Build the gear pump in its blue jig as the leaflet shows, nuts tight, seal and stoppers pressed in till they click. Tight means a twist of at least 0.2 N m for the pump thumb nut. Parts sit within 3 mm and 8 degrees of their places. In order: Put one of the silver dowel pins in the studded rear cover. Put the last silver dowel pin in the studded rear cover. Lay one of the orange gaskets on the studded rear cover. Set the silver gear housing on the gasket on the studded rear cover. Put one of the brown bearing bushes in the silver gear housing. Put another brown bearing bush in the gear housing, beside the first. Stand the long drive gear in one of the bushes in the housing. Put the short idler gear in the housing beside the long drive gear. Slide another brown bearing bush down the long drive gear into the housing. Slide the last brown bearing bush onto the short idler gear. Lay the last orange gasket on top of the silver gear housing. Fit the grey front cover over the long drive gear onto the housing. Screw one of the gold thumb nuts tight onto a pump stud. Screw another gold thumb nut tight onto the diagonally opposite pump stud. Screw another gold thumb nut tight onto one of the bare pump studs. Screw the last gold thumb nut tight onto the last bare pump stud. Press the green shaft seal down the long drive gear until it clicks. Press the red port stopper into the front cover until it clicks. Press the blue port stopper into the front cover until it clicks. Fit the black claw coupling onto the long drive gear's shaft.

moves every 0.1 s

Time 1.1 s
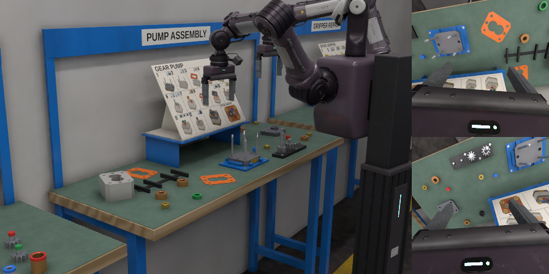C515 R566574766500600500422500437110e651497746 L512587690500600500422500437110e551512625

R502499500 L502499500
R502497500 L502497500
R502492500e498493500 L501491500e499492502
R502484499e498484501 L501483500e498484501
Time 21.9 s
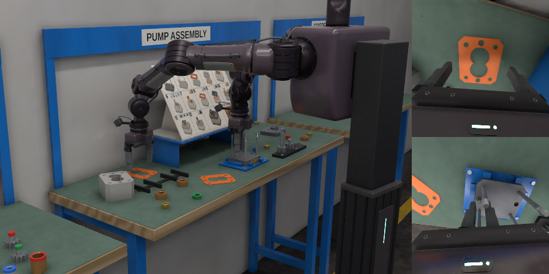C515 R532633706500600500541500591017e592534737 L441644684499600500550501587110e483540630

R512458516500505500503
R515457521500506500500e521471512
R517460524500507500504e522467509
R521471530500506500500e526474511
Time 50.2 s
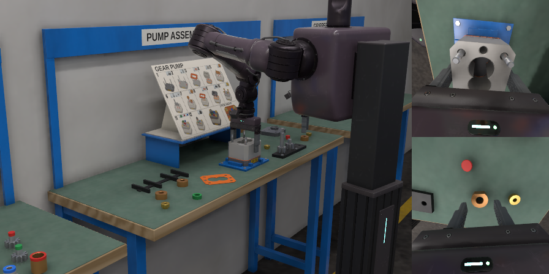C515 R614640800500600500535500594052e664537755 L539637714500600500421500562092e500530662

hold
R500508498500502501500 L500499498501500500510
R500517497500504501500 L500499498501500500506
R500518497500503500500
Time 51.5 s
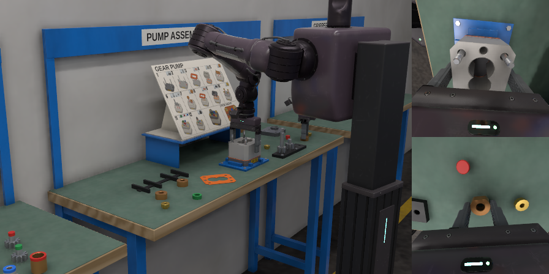C515 R614648800500600500538500592038e662541756 L539637714500600501421499562098e500530662

L500499499
hold
hold
R499488496500503500500 L500485498
R495478492500506500500 L499471497500499500493
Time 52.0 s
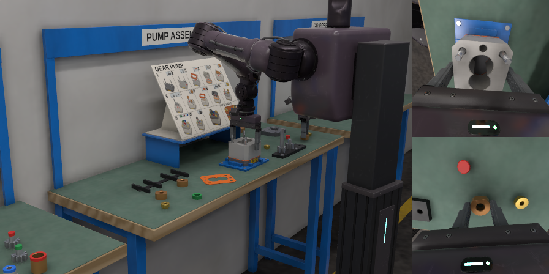C515 R613645800499600500541501591038e663540756 L539633714500600500421500562098e500529661

R487473483500510500500 L494461491500497500500e495478487
R480474474500515500500 L487459483500495500484e490476478
R476474470500518500500 L477467473500494500500e484482468
R475477468500518500500 L469481464500493500486e480490460
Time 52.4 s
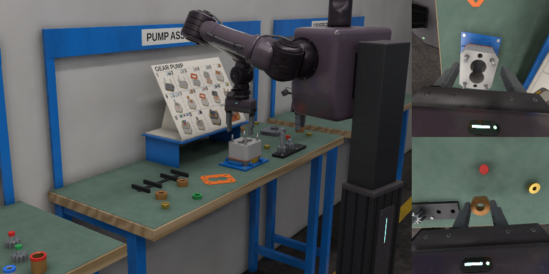C515 R605635789499600500561501579038e665537755 L531618705499600501417499556075e495519650

R474478469500517500500 L465491460500493500500e480496456
R474478469500517500500 L464497460499493500491e482500455
R475478469500518500500e485490503 L465501460499492500500e485503454
R475478469499518500500e481484502 L466504459500492500491e488506453
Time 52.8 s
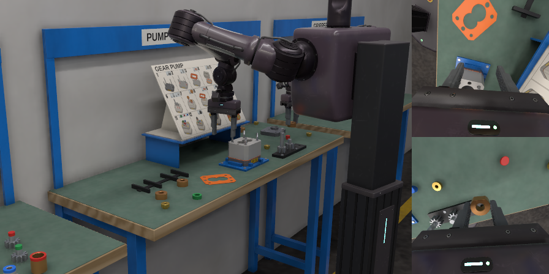C515 R593625776499600500580500560038e662534755 L515617689500600500411500545057e486519630

R475478469499518500500e479480502 L466509460500493500500e490509453
R475478468500518500500e478482501 L466515461500493500497e493514457
R475478468500518500500e477481500 L467520462499493500500e496515462
R475479469500518500500e474478498 L469524464499492500500e498518464
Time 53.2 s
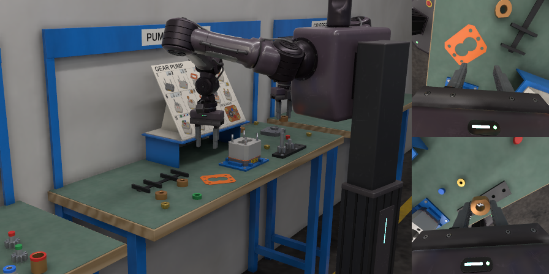C515 R582616763499600500593501536038e653525756 L500625672500600500406500535052e483524609

R475482469500518500500e472480497 L470525465500492501500e500524464
R474485467499518500500e471488498 L470525465500493501500e503528463
R473489466499517500500e470493498 L472523467500493500500e505524468
R473494466500517500500e466490495 L475520470500494500500
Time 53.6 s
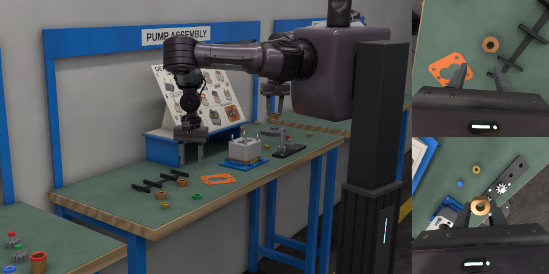C515 R569611749500600500599500511038e642519755 L487636658500600500403500525052e484535592

R473498466500518500500e465492494 L481516477500495501500
R473499466500518501500e465498494 L486511484500496501500e504510489
R473499466499518501500e465503493 L493505492
R473499466499518500500e463498489 L499501497
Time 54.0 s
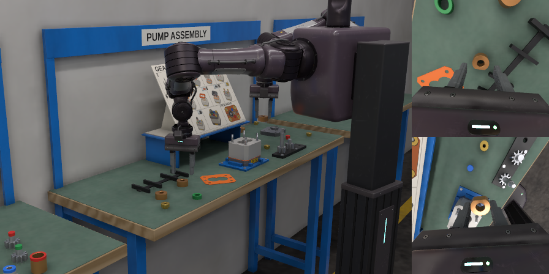C515 R556611734500600500599500483038e627517752 L481640652500600500402500521052e486539585

R473500466500518500500e461495485
R473501467500518501500e463500485
R474507467500518501500e465508486
R476513469500517500500
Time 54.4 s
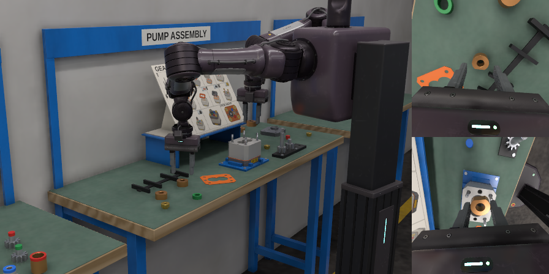C515 R544613720500600501590500457038e611517746 L481640652500600500402500521052e486539585

R480519473500516500500
R484521479500515501500
R488519484500512501500
R492514489500508501500
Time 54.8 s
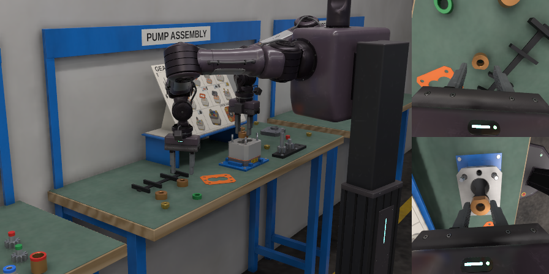C515 R536622711500600501580501440038e599525742 L481640652500600500402500521052e486539585

R497507494500504500500
hold
hold
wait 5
R502499500
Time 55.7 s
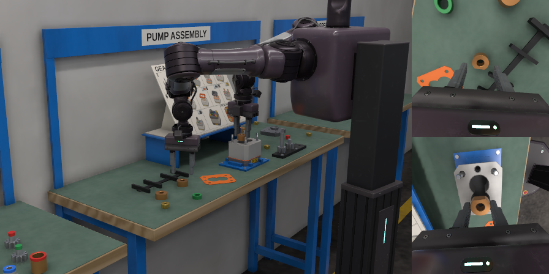C515 R535623710500600501579500438038e597526741 L481640652500600500402500521052e486539585

R503499501 L503499501
R504499501
R503499501
hold
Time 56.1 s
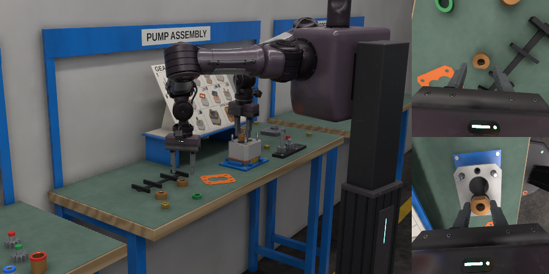C515 R536623711500600501579500438038e598526741 L482640653500600500402500521052e485539586

hold
hold
R501501499
R501503500
R502505500
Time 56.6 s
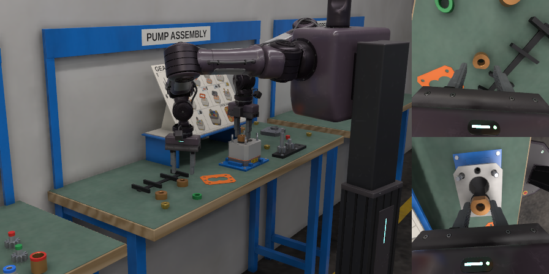C515 R536625711500600501579500438038e598527741 L482640653500600500402500521052e485539586

R502505500
R501504499500500501500
R501504499
R501505500
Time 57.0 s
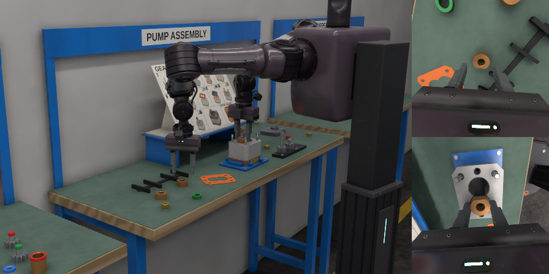C515 R536627711499600501579501438038e598528741 L482640653500600500402500521052e485539586

R501506500
R501503499
hold
hold
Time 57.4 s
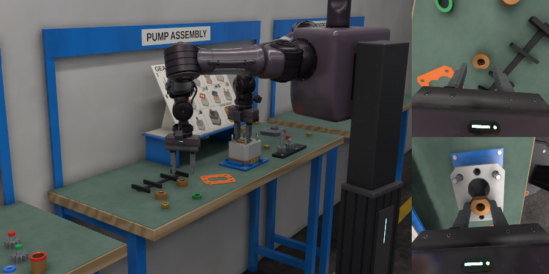C515 R536628711500600501579501438038e597530741 L482640653500600500402500521052e485539586

R501498500499500500510 L501508498500503500500
R501499500499500500507 L500517497500505500500
L500518498499504500500
L501513499
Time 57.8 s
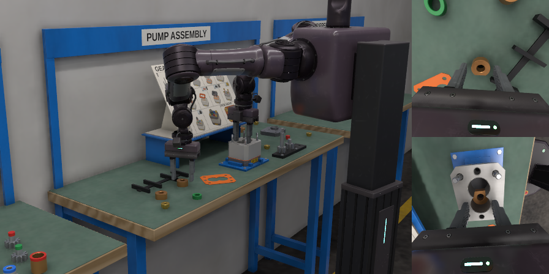C515 R536628711500600500579500438045e597530741 L481647652500600499403500526052e485540588

R502499500e499500499 L502506500e499506502
Re498498498 L502501499e500505499
Le499500501
L501499500501500500470
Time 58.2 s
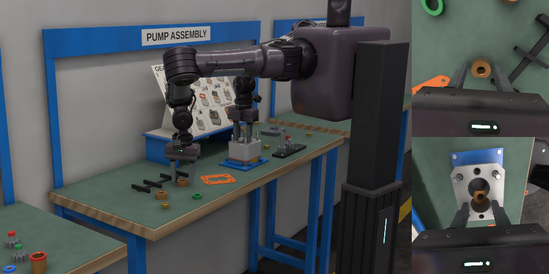C515 R536628710500600500579500438045e597529741 L481648652500600500403500526052e485542588

hold
hold
hold
hold
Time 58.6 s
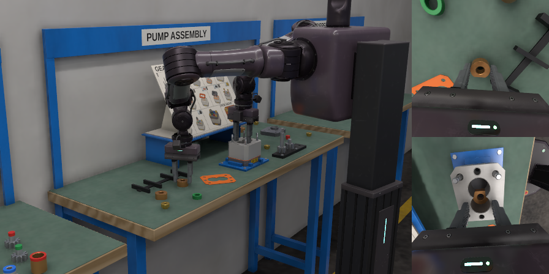C515 R536628711500600500579500438045e597529741 L481648652500600500403500526038e485542587

hold
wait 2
R504486502 L503488502500506501500
R508474505500501500496 L506478505500513500500
R520470512 L511474511500522500500
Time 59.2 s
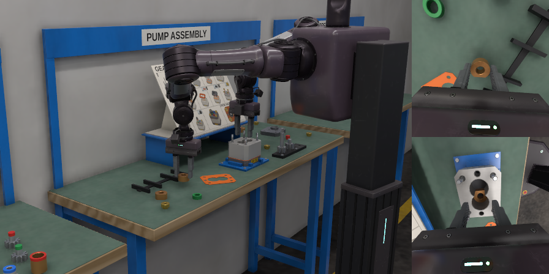C515 R538621712500600500578500438044e600526742 L483642653500600500408500539038e485541587

R533473520500502500493 L516475516499530500500
R541482527 L519476520499533500500
R544492531500502500500e544490518 L520478521500533500500
R544497531500502500500e544485512 L520479521500533500500e494489522
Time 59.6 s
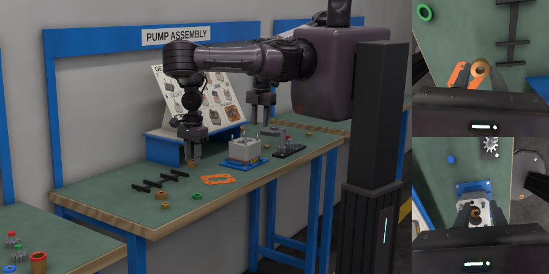C515 R556615724499600500576501435038e618520751 L491633662500600500438500578038e483538593

R544498529500502500495e544486509 L520480519500533500500
R545500528500502500500 L519479520500533500500
R545502529500502500500 L520479520500532500500
R545505530500502499500 L520479521500532500500e499481528
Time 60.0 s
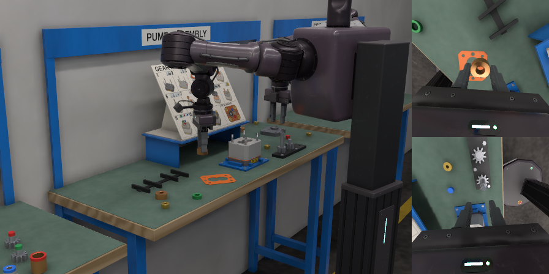C515 R575615737499600500574501433033e639518754 L499624671500600499483500599038e482533602

R544508530500502499500 L520479521500533500500e501478530
R544510530500502500500 L520479521500533500500e502480528
R544511529500502500497 L520480520500533500500e504477527
R544512529500503500500 L520481521500533500500e506477529
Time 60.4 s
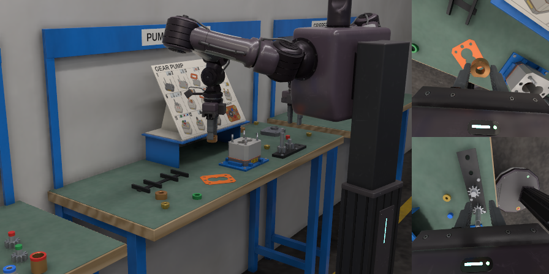C515 R594620750499600499572500431033e661522754 L507615680499600499534501594038e483523614

R542511528 L520484522500533500500e507482530
R539511526500502499500 L522488523500533499500e507487530
R535509524501502499500 L522492523500533499500e509489532
R528507519e523516492 L522495524500533500500
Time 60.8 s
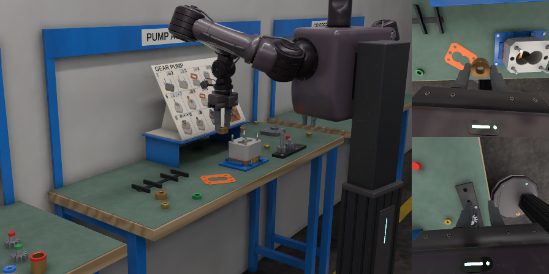C515 R611625761499600499570500429030e677528749 L517611690500600499575501566038e486516627

R521505512500501500500 L523497525500532500500
R512502506 L523499524501532500500
L523500524501533499500
L522500523500533499500
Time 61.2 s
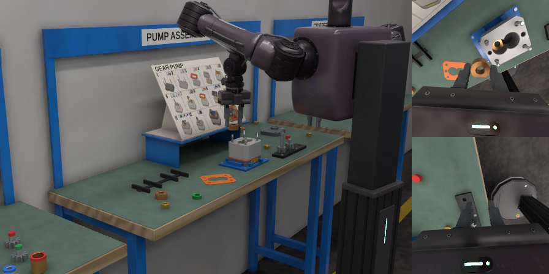C515 R615626764499600499570500428030e683532746 L528611702500600499598501521038e492513641

L522502523500533500500
L522506523501533500500
L521511521501533500500
L518517519500533500500
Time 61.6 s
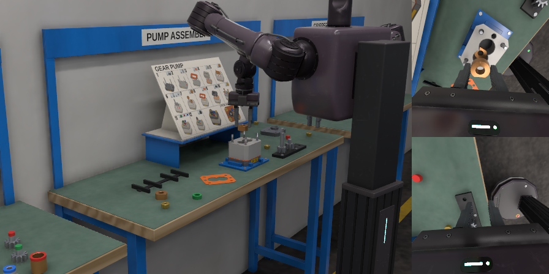C515 R615626764499600499570500428030e683532746 L537615712499600499596501471038e500513654

L515521515500531500500
L511520511501526499500
L507515508501520499500
L504508503500511500500
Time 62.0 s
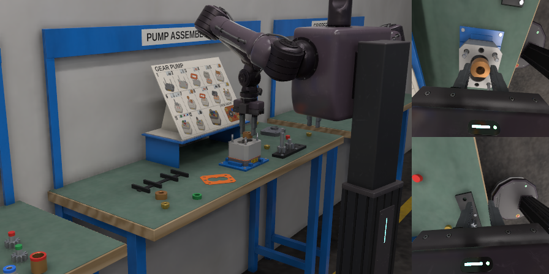C515 R615626764499600499570500428030e682532746 L542623717500600499579500439038e505516662

hold
hold
L499498498501500500500
hold
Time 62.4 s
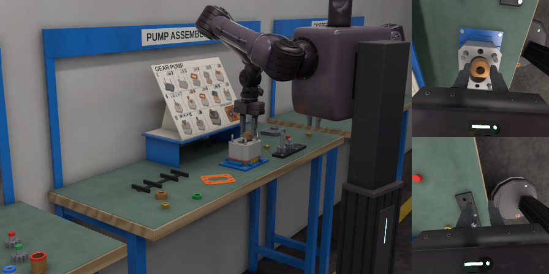C515 R615626763499600499570500428030e682532746 L542623717499600500579500438038e506516663

hold
hold
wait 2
R499499498 L499500497
R498499497
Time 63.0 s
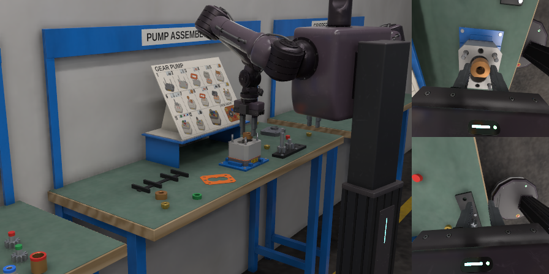C515 R615626763499600499570500428030e682532747 L541623717499600500579500438038e506516663

hold
hold
hold
L500500499
L500502499500502500500
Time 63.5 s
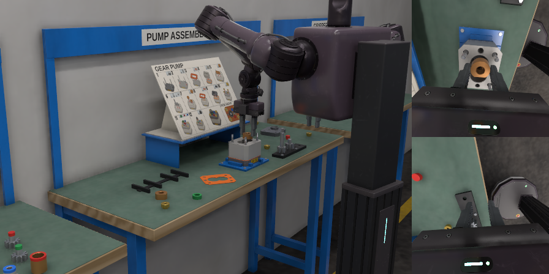C515 R614626763499600499570500428030e682532747 L541624717499600500579500438038e506516663

R500499499 L499504499
L499504500500502500500
L500504499
L500504499
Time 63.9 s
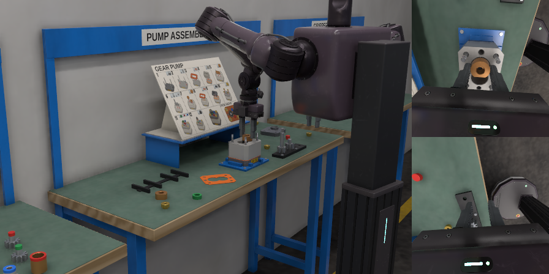C515 R614626763499600499570500428030e682532747 L541626717499600500577500436038e506517663

L500505498
L500505498
L500503499
hold
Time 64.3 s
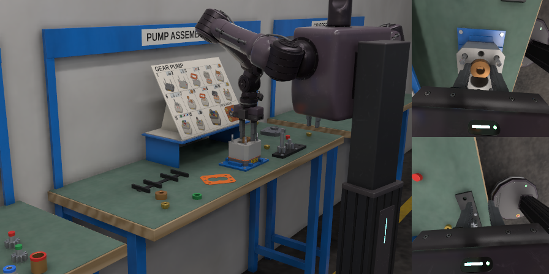C515 R614626763499600499570500428030e682532747 L541628717499600500577500436038e506519664

hold
L500499498
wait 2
L499499498
L499499497500500500510
L500499498500500500507
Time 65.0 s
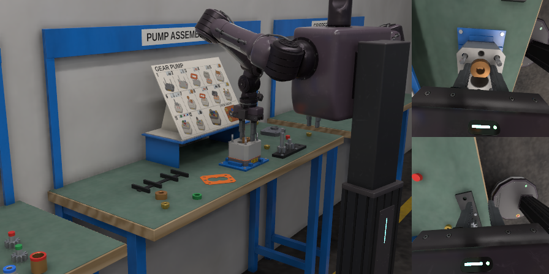C515 R614626763499600499570500428030e682532747 L541628717499600500577500436038e506519664

L500499498
hold
hold
hold
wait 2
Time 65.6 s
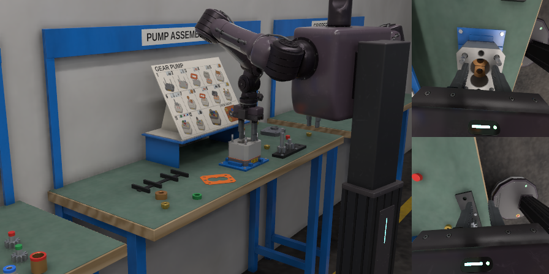C515 R614626763499600499570500428030e682532747 L541628717499600500577500436045e506519664

R489496491501501500500 L497487497
R477492482501502500500 L492475494500499500500
R467489474500503499500 L480472486500498500500
R461487470500504499503e460485514 L468475478500498500503
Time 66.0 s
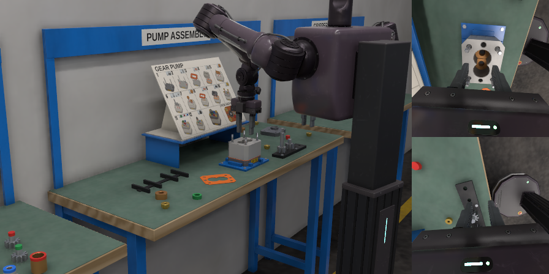C515 R606623757500600500567500426030e674529750 L537620714499600500578500437045e503514658

R458486468500504500500e458485512 L460482474500497500500
R458486469500504500500e455485509 L457489473500497500500
R462488471500504500500 L457494473500497500500
R467489474500504500500 L458498473500497500504
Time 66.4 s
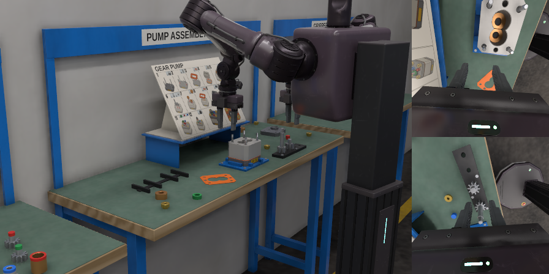C515 R587618745500600500563500422033e655523755 L518615704500600500580500441048e494510642

R474491479 L457499472500496500500e483509465
R481494484500502500500 L456500471499496500500e484511465
R489496491 L457500472500497500500e487513466
L457500473500497501500e489514467
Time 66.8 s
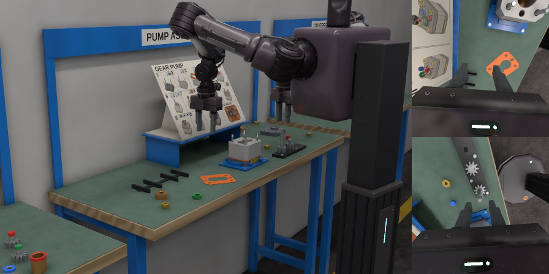C515 R578615738501600501560500420033e645521755 L499615692500600500583500445049e487514625

L457501473499497501500
L458503473499497500503
L458508474500497500500
L458513474500497501500e495517480
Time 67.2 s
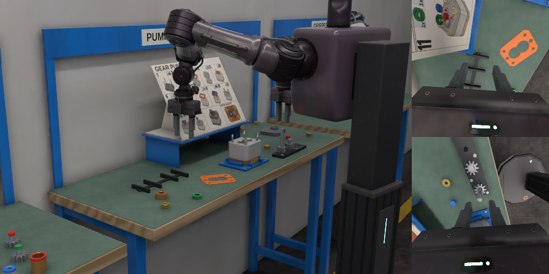C515 R578615738500600500560500420033e645521755 L479617681500600500586500449052e484519612

L459516474500497501500e496518484
L460517474500496500500e497517486
L460517475500496500500e497518490
L461517475500497501500e497517495
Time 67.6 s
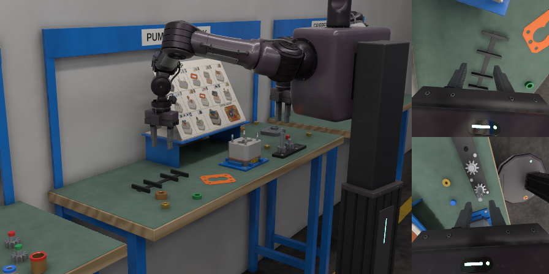C515 R578615738500600500560500420033e645521755 L461624670500600500588499453052e482527605

L461517475500497501500e498515496
L460517475500497500500e498514501
L460517475500497500500e498514503
L461517476500497501500e497515506
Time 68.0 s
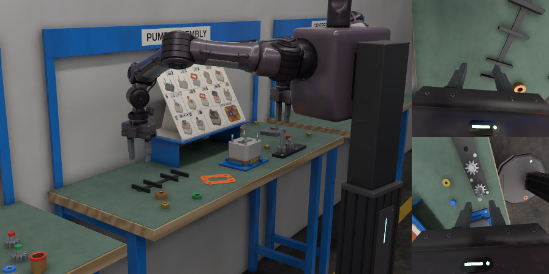C515 R578615738501600500560500420033e645521755 L442632659501600500590499457052e482533603

L465515477500497501500
L469513480500497501500
L475511484500498501500
L482507489
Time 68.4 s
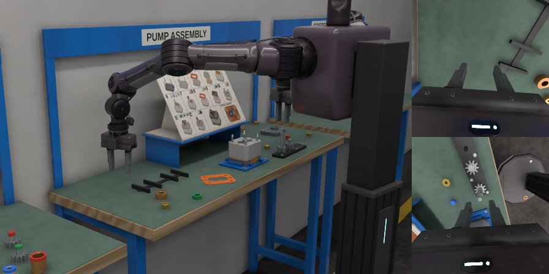C515 R578615738501600500560500420033e645520755 L428639651500600500592500461052e481538608

L492502494500499501500
L499500498
hold
L502498499500500500500
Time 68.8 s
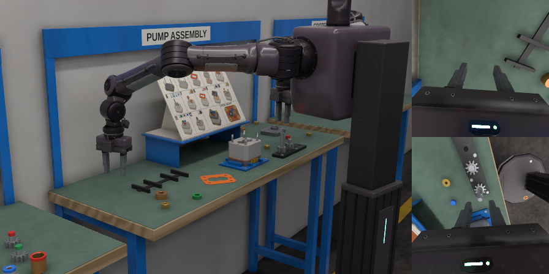C515 R578615738501600500560500420033e645520755 L425640649500600500592500462052e481539609

hold
hold
hold
R502500501 L502499501
R503500501 L503498501
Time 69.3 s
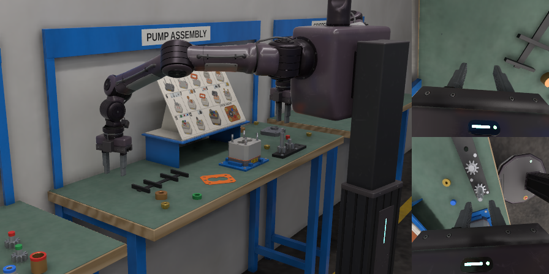C515 R578615738501600500560500420033e645520755 L425640649500600500592500462052e481539609

hold
hold
hold
R501511500500500501500
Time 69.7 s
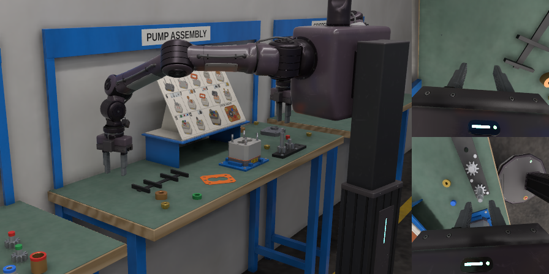C515 R578615738501600500560500420033e645520755 L425640650500600500592500462052e481539609

R501524500
R502529500 L502499500
R501528500
R501523500
